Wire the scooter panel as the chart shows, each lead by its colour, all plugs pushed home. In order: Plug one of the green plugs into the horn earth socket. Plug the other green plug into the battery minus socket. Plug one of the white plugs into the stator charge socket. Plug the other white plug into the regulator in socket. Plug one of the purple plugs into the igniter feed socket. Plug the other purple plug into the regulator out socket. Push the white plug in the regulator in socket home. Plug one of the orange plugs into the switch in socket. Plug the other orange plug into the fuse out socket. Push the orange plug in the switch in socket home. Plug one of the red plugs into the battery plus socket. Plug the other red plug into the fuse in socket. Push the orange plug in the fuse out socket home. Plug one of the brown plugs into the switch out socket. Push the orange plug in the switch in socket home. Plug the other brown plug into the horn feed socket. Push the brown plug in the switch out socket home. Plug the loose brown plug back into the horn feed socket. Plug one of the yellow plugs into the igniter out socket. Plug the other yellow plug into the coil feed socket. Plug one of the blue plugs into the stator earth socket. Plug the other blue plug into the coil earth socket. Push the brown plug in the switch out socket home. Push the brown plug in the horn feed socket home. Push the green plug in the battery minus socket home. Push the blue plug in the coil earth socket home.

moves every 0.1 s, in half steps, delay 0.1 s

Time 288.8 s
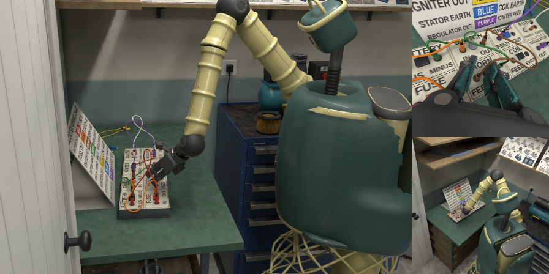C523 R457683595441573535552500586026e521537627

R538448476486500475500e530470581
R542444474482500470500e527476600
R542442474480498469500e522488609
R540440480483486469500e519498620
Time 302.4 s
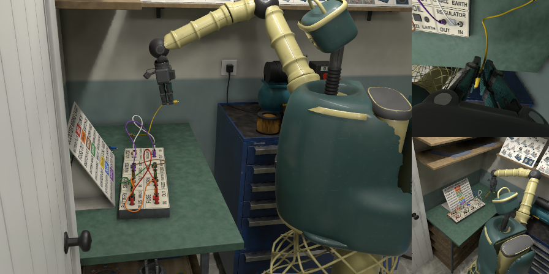C523 R464645696515599499509499600011e566539716

R616496460497536497500e592464495
R609498461500534497500e589468493
R580498467501524499500
R552498473500512500500
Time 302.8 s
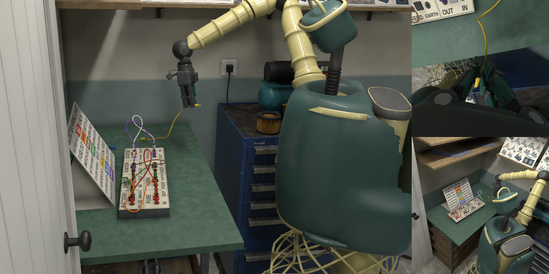C523 R487645688514599495534500594011e584532714

R535500476499506499500
R532500479500506500500
R534500477500506500500e528510523
R539498466500500503500e536552575
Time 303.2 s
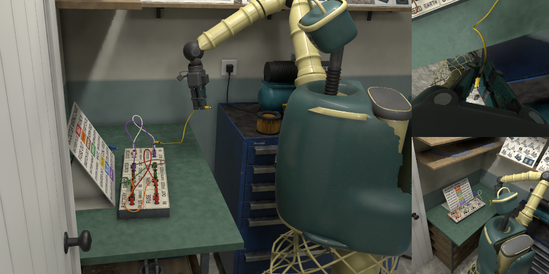C523 R495645683514599494539500592011e590531714

R551502440501482507500e536574597
R559504415503466511500e522580592
R553502395503456511500e490582581
R542504384501452513500e456582569
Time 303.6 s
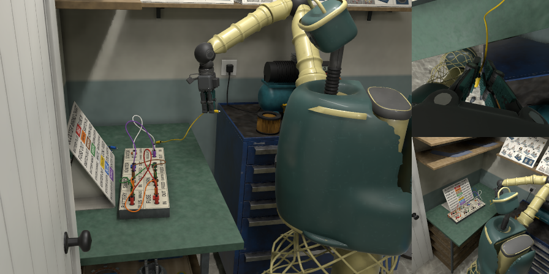C523 R506645669508600498524500597011e594547733

R531508384500452514500e434568547
R514512390497454517500e429526509
R480520398494464520500e428490473
R443526415494476525500e431476459
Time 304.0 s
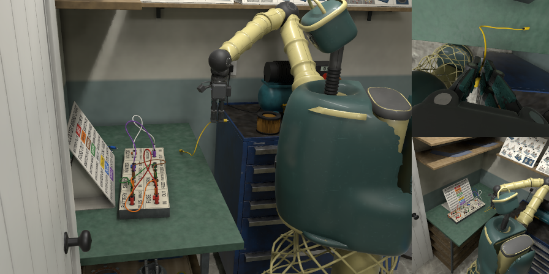C523 R511647645496600501489499599011e579552734

R408530456493490533500e448490473
R387528495490502538500e465502490
R380528513490508541500e469506494
R378528515493508544500e465506490
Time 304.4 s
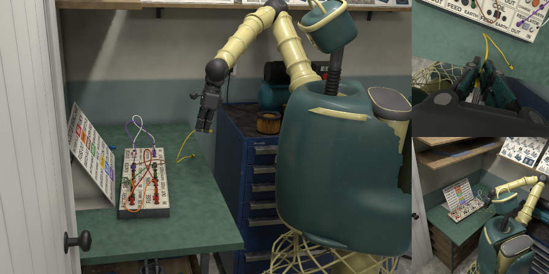C523 R491653638473596496485500599011e569551730

R378528512496508544500e458508489
R381530512496510544500e445516490
R383534513496510541500e431534496
R384538509496508538500e419552502
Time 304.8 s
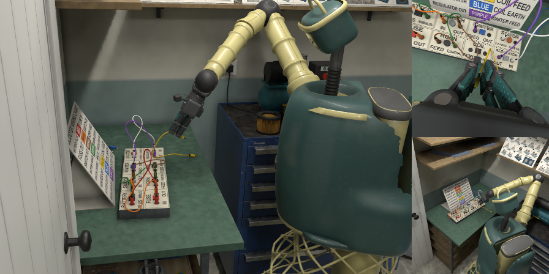C523 R465660640445583495491500600011e557555728

R387546503499506530500e411562499
R390552498500504523500e407562489
R391558493
R398558489
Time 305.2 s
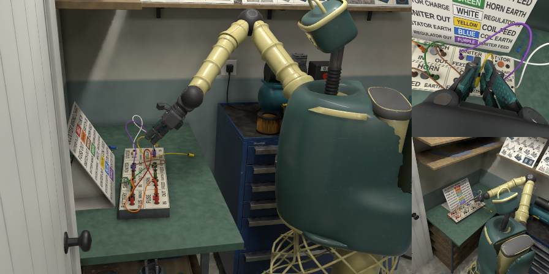C523 R442669640430572497495500600011e538566725

R412554489500500503500
R433542490
R459526496
R479514499
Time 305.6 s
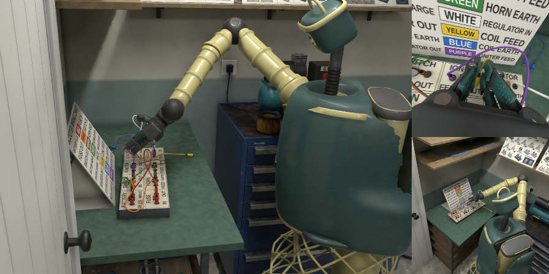C523 R425679638430571497496500600011e526573720

R489506500
R492504500
R494504497
hold
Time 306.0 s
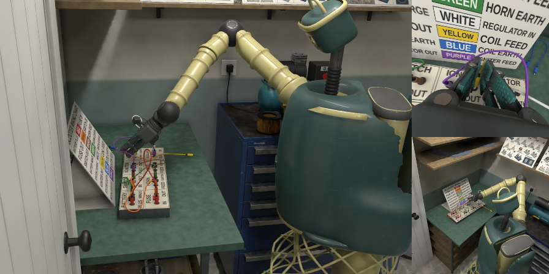C523 R422681638429571497495500600011e525574719

hold
R500500500
hold
hold
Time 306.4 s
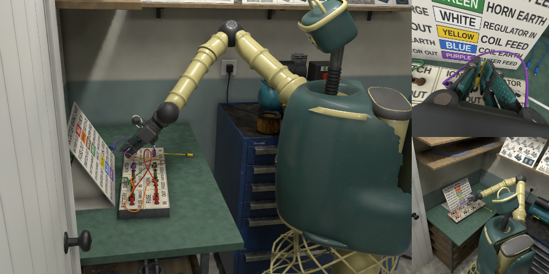C523 R422681638429571497495500600011e524574719

hold
hold
hold
R500502500
hold
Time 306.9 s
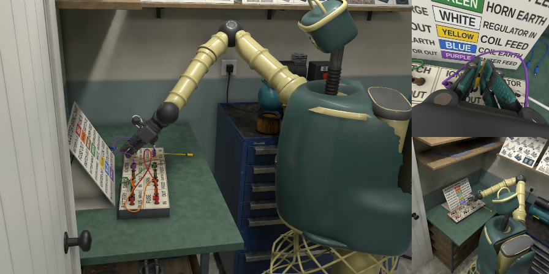C523 R422681638429571497495500600011e524574719

hold
hold
hold
hold
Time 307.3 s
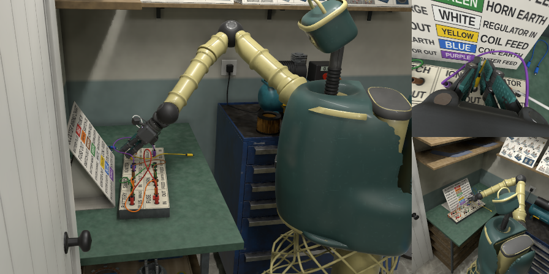C523 R422681638429571497495500600011e524574719

R499510501
R499520501
R499522501
R500514500
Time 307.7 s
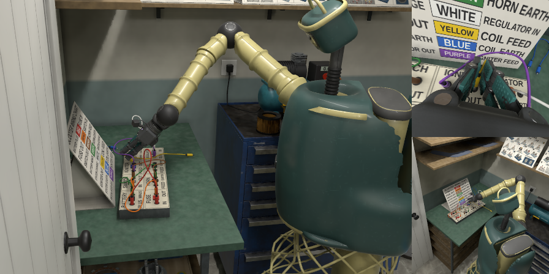C523 R422685638429571497495500600011e523577720

R503508500
R507506499
R511504500
R517502500
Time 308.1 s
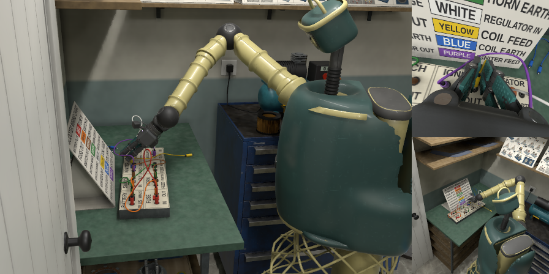C523 R422685638428570497495500600011e523578720

R520500500
R520502500
R520504500
R517504500
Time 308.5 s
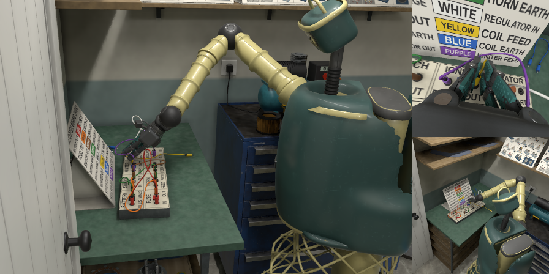C523 R425684638428569497495500600011e525578722

R517504500
R517506500500500497490
R513510499
R504514499
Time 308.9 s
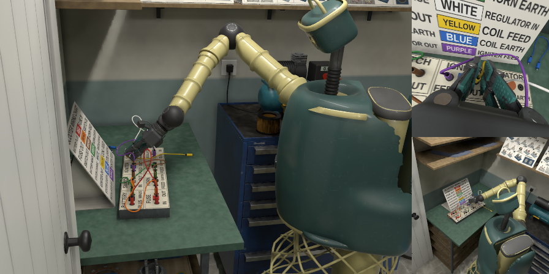C523 R427684639428569497495500600011e525578723

R503516500
R503518500
R503514500
hold
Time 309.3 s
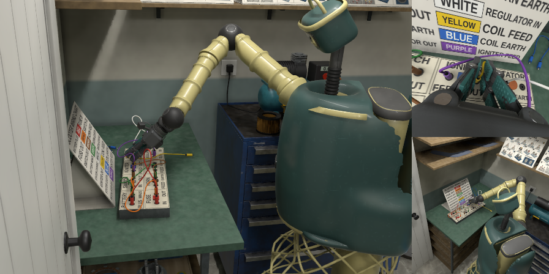C523 R427686639428569497495500600011e525579723

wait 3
R501506499
R500502500499500496515
hold
hold
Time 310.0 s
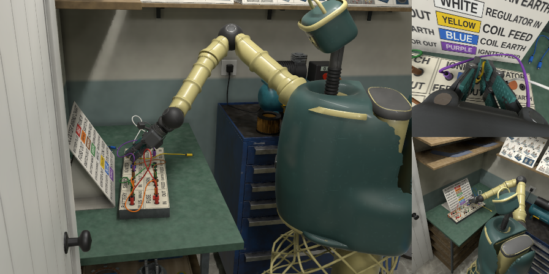C523 R427686639429570496495500600017e525578723

R500500497501500499500
R503496497
R513486499500500497500
R527472501500500492500
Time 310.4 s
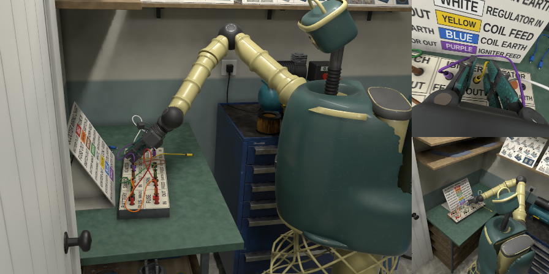C523 R427686638430571497495500600026e526577722

R538458501501500482500
R545448500501500470500
R551442500503500463500e547422473
R554440500503500463500e545444489
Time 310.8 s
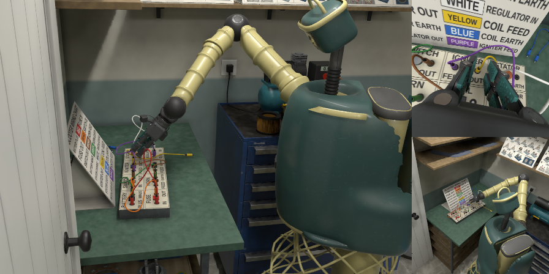C523 R436676639441581497496500600026e534561718

R555450504501498470500
R552458504500494477500
R557468505501494482500
R559476508503494483500e538498527
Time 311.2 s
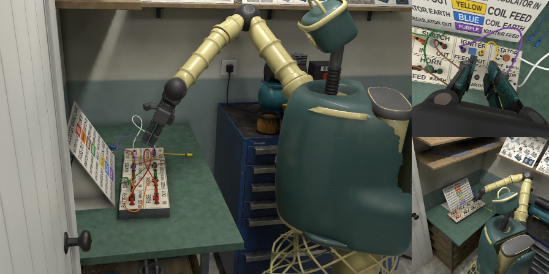C523 R447666640458591497493500600026e544555720

R555484510501494484500
R544490510501494487500
R530494507500496492500
R516496501
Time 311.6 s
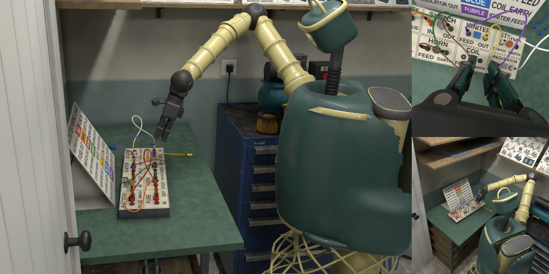C523 R458663642467594496489500599026e550556725

R508500500500500497500
R506500500
R503500500501500499500
hold
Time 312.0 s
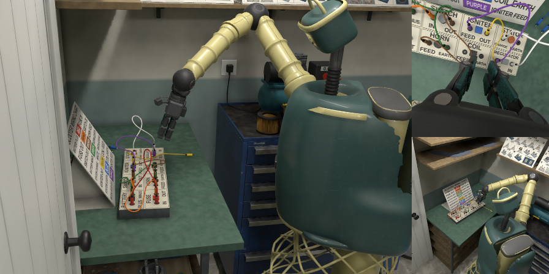C523 R460663642468595496489500599026e551556725

hold
hold
Re503476480
Re507450456
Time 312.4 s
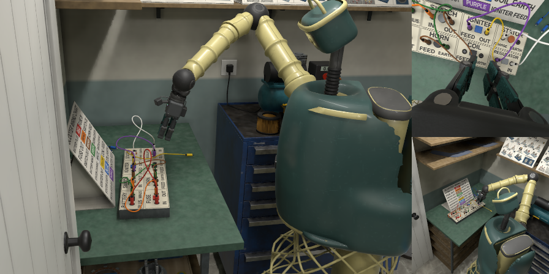C523 R460663643469595496489500599026e551554723

Re511440443
Re510440439
Re510444436
Re508446435
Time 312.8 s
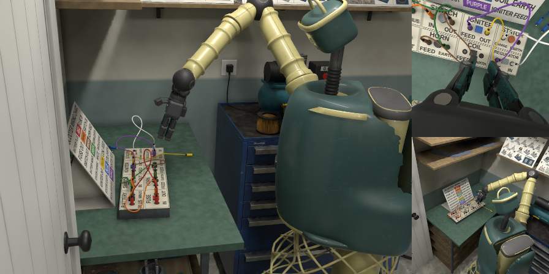C523 R460663642469595496489500599026e553541711

Re507450434
Re505454435
Re507458434
Re505466441
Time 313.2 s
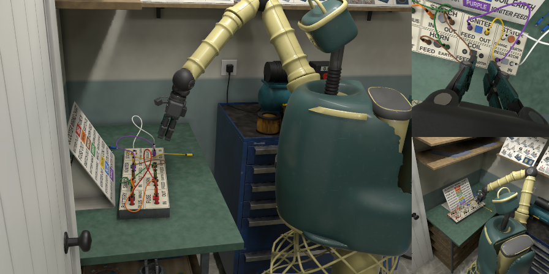C523 R460663642469595496489500599026e554531697

hold
hold
hold
hold
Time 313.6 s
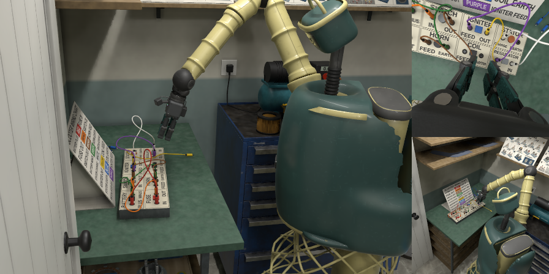C523 R460663643469595496489500599026e555529693

hold
R506502508500498497500
R511508525501496493500
R523514548501494484500
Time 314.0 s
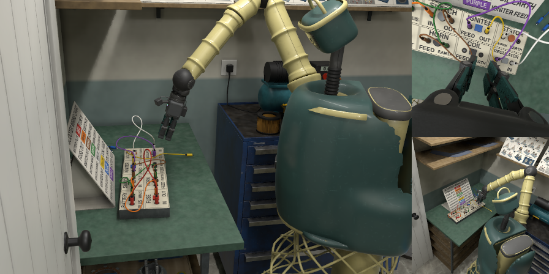C523 R461663645471596496487500599026e555531696

R533520566504492479500
R537524576504490476500
R537528579506488475500e509546571
R536536578507488473500e502546561
